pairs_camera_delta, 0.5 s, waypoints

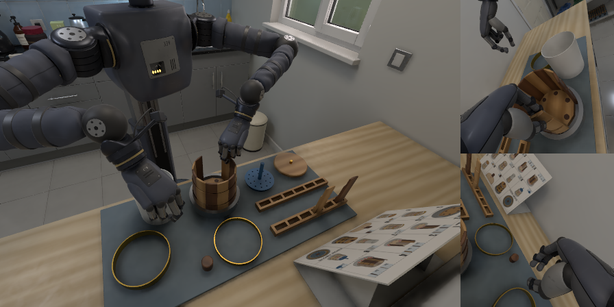R -142 126 492, -5 74 67, 82 41 -40, 18, tips 15 31 125, 24 63 126, 6 64 125, -10 40 66, -21 40 59. L -10 12 715, -6 74 67, 49 -56 67, 3, tips 16 -37 125, 24 -54 126, 7 -55 125, -10 -43 56, -22 -42 51. Base. Camera 1530, 5 -74 -67

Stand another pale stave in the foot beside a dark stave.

R: position x=+0 y=+0 z=+0 grip=+1 thumb thumb_x=+0 thumb_y=-1 thumb_z=+0 index index_x=+0 index_y=+1 index_z=+0 middle middle_x=+0 middle_y=+0 middle_z=+0 little little_x=+0 little_y=+0 little_z=-1 | L: position x=+0 y=+1 z=+1 rotation rx=-0.3 ry=-0.1 rz=+0.0 grip=-3 thumb thumb_x=+2 thumb_y=-11 thumb_z=-3 index index_x=-2 index_y=+6 index_z=-2 middle middle_x=+0 middle_y=+4 middle_z=-2 ring ring_x=+0 ring_y=+0 ring_z=+0 little little_x=+1 little_y=+1 little_z=+1 | base forward=+0 left=+0 turn_left=+0.0
